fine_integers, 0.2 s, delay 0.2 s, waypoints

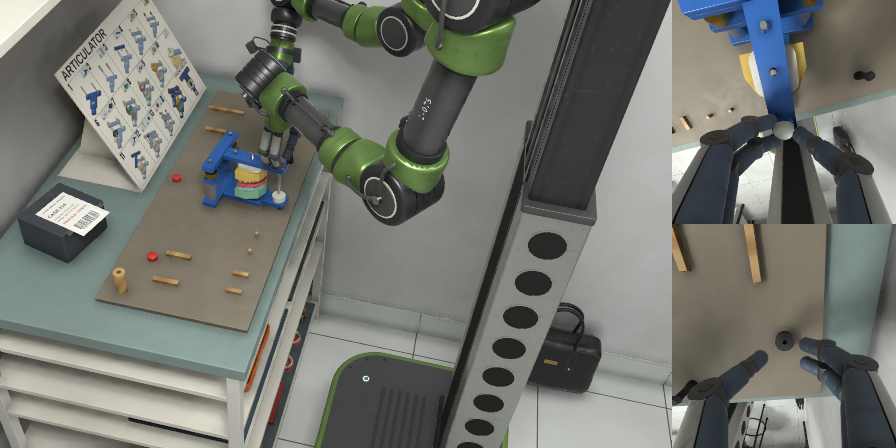R 481 -395 927, 0 0 -100, 1 -100 0, 34, tips 0 -26 146, 12 25 147, -12 25 146. L 394 -80 994, 1 1 -100, -36 -93 -1, 14, tips 0 18 144, 12 -16 146, -12 -10 145. Base. Camera 102 1089 1947, 10 -72 -68, -97 -21 8
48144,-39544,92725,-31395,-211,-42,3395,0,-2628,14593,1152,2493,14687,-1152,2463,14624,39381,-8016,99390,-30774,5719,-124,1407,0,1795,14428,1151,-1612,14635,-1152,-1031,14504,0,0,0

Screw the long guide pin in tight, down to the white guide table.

48195,-39498,92743,-31405,-76,-46,3302,0,-2622,14597,1151,2473,14680,-1152,2447,14622,39388,-8019,99524,-27290,15608,-68,1363,0,1843,14411,1151,-1673,14729,-1151,-1170,14474,-66,19,1
